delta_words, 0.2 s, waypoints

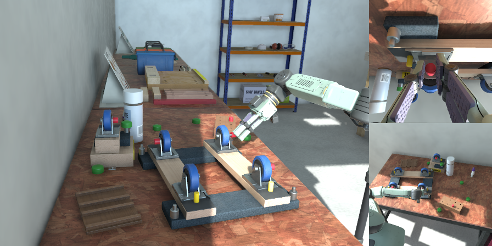R 205 412 1171, -67 71 -22, 31 0 -95, 18. Base. Camera 513, 1 31 95, 100 -3 0

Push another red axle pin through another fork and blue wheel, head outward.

R left 10 down 1 near 4 tipaway 0 close 18 B500500500
